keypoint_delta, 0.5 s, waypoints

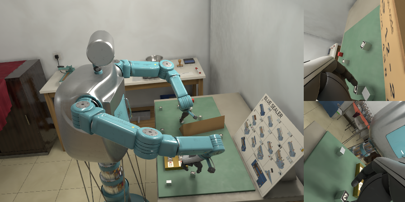R 101 854 865, 10 97 23, -93 1 37, 22, tips 15 21 125, 16 73 125, 6 44 74. L 105 859 1306, -36 91 21, -50 1 -87, 21, tips 15 -22 124, 15 -72 125, 6 -44 74. Base. Camera 912, -5 48 87, 100 10 0

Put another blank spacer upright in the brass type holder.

R500500500496500502504500499t500500500i500499500m500500500 L500525501499501494503501502t500500500i500500500m499500500 B500500500
